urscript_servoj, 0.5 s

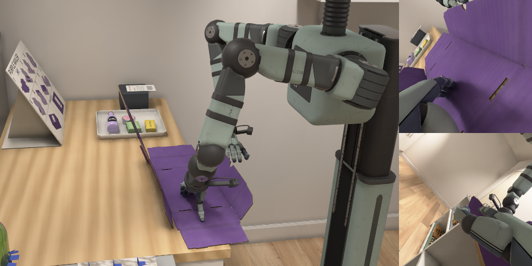R joints 93 53 10 124 -33 -14 -134, 267 -124 803, 7 45 -89, 13 88 46, 47, tips 50 67 70, 22 120 81, 4 132 82, -13 118 85. L joints 108 -7 -13 96 -51 -5 -78, 432 94 798, 0 1 -100, -2 100 1, 81, tips 13 32 89, 17 -110 89, 2 -115 89, -11 -111 88. Torso joints 742. Base. Camera 701 1271 1530, -21 -90 -39, -98 21 3
servoj([1.6275, 0.9245, 0.1776, 2.1563, -0.5839, -0.2401, -2.3460]) # right
rq_move(107) # right
set_thumb([0.050, 0.067, 0.070]) # right
set_index([0.022, 0.120, 0.081]) # right
set_middle([0.004, 0.132, 0.082]) # right
set_ring([-0.013, 0.118, 0.085]) # right
servoj([1.8779, -0.1153, -0.2258, 1.6837, -0.8921, -0.0881, -1.3655]) # left
rq_move(0) # left
set_thumb([0.013, 0.032, 0.089]) # left
set_index([0.017, -0.110, 0.089]) # left
set_middle([0.002, -0.115, 0.089]) # left
set_ring([-0.011, -0.111, 0.088]) # left
set_torso([0.742])
set_base([0.000, 0.000, 0.0000])

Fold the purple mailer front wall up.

servoj([2.0191, 0.7636, 0.1260, 2.3161, -0.2923, 0.0437, -2.0284]) # right
rq_move(110) # right
set_thumb([0.051, 0.067, 0.071]) # right
set_middle([0.004, 0.130, 0.084]) # right
set_ring([-0.020, 0.126, 0.075]) # right
servoj([1.8733, -0.1433, -0.2270, 1.6769, -0.8544, -0.0934, -1.3424]) # left
set_thumb([0.012, 0.031, 0.089]) # left
set_index([0.017, -0.107, 0.092]) # left
set_middle([0.005, -0.100, 0.097]) # left
set_base([0.000, 0.000, 0.0004])
